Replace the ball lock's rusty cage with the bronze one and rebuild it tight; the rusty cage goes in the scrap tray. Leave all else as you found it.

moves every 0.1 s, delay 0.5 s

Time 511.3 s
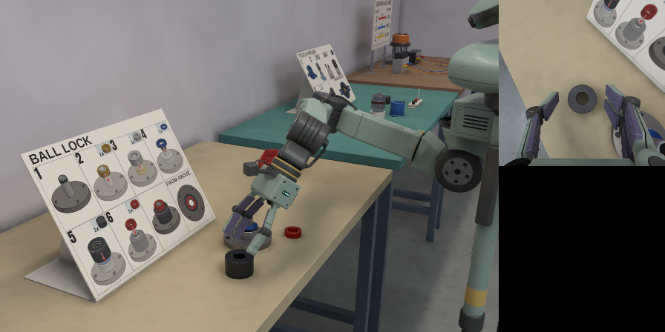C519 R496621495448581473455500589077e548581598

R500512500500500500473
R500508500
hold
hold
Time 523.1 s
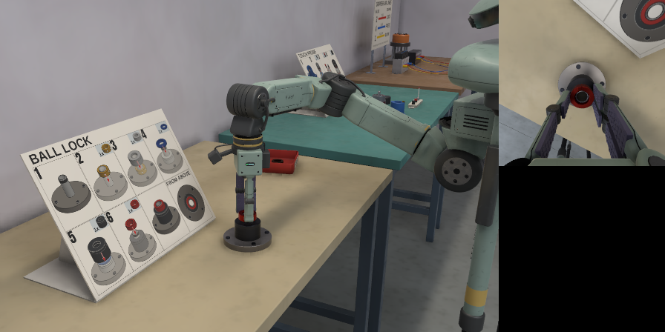C519 R498620528500600500497500600038e553570599

R500501500500554500500
R500501500500555500500
R500501500500551500514
R500501500500533500508
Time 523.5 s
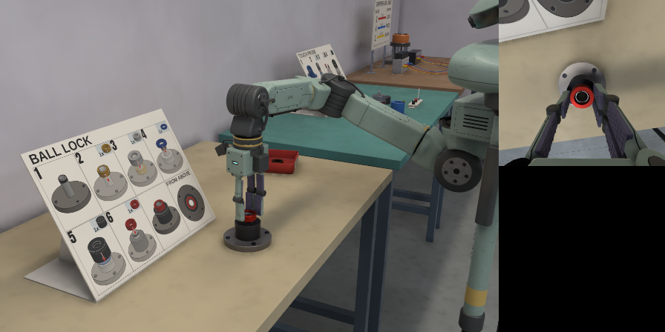C519 R498620528500600500570500571038e553570599

hold
R500499500
R500499500500496500500
R500499500500477500500
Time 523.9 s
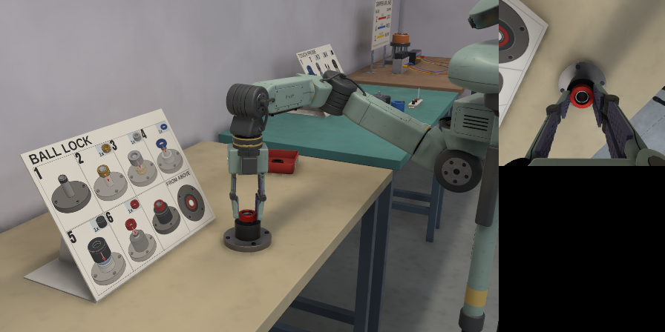C519 R498620528500600500600500500038e554568599

R500500500500456500500
R500501500500446500500e493517504
R500501500500444500500
R500500499500445500500
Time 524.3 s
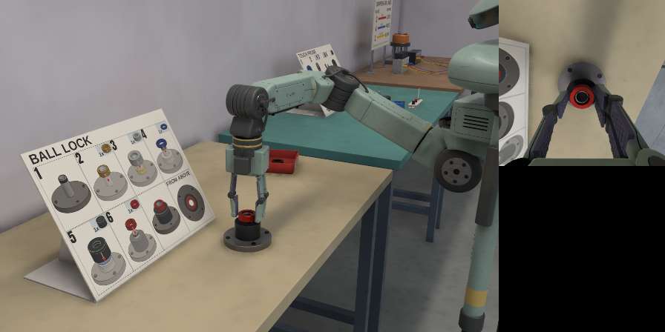C519 R498621528500600500596500472046e555566598

R500500499500444500500
R500500500500445500500
R500500500500445500500
R500500500500444500500
